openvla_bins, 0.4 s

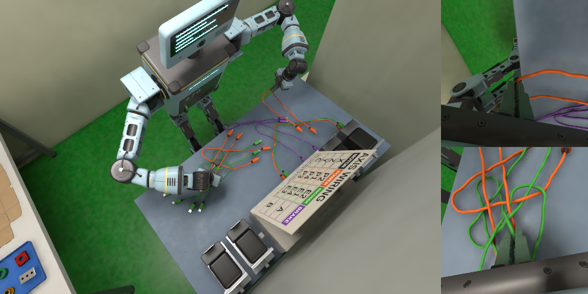R -28 137 1210, 26 -1 97, 90 37 -24, 5. L 299 -332 1387, -42 33 85, 34 92 -19, 4. Base. Camera 1198, -7 -43 -90

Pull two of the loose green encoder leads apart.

128 128 128 128 128 128 1 126 139 163 132 126 134 0 128 128 128
